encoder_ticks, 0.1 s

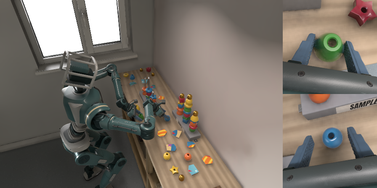R joints 97 60 -106 117 -137 71 86, 539 -294 74, 66 -20 -72, -29 -96 0, 62. L joints 98 -4 -115 108 -140 60 98, 397 -156 17, 55 -42 -72, -60 -80 0, 53. Torso joints 292. Base. Camera -222 -1103 1166, 43 65 -63, 82 -57 -3
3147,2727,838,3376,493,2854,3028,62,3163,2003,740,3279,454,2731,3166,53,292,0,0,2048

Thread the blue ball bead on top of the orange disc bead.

3147,2727,838,3377,493,2854,3029,62,3181,2012,759,3292,478,2737,3153,43,292,0,0,2048
